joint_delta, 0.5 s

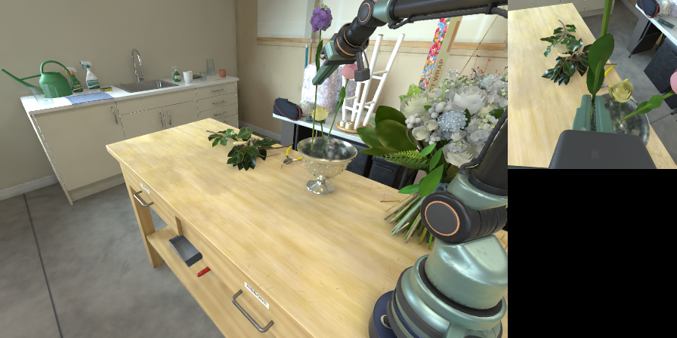R joints 28 -11 104 37 -1, 436 -234 409, 67 -36 -65, -46 -89 2, 4. Camera 45 397 532, 62 -61 -49, -70 -72 0

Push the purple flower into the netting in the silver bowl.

R557476577313493502
